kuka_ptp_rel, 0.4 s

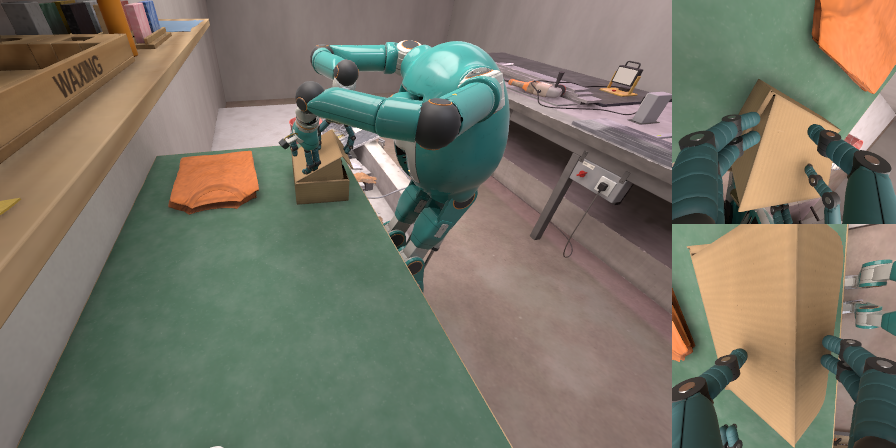R joints 98 34 -70 112 -99 94 100, 392 12 142, 17 -1 -99, -98 5 -17, 81, tips 0 -49 146, 12 49 146, -12 49 146. L joints 88 65 -67 97 -74 67 -14, 516 127 161, 8 -44 -89, 43 -79 43, 51, tips 0 35 145, 12 -34 147, -12 -34 147. Torso joints 466. Base. Camera 620 976 585, -19 -76 -62, -97 23 1

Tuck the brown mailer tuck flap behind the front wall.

R: PTP_REL {A1 -0.11, A2 -0.10, A3 -0.17, A4 -0.43, A5 -0.27, A6 -0.15, A7 -0.36}
R: GRIP(79.8)
R: SET_index({index_x 0.0, index_y -1.0, index_z 0.8})
L: PTP_REL {A1 9.71, A2 -21.50, A3 -7.15, A4 -23.71, A5 -5.57, A6 13.21, A7 -21.38}
